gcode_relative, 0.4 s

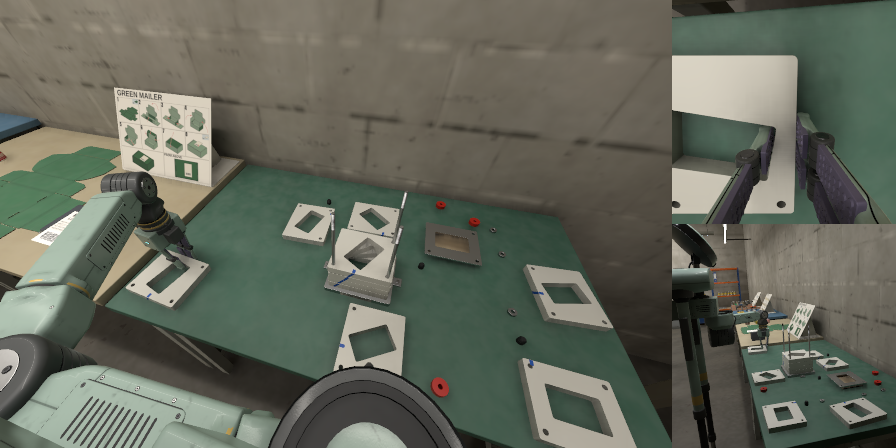R 501 545 18, 0 0 -100, 100 -7 0, 20. Base. Camera 234 23 570, 67 20 -71, 28 -96 0

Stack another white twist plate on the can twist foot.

G91 G1 X1.8 Y-4.3 Z28.0 A0.0 B0.0 C0.0 S0.0
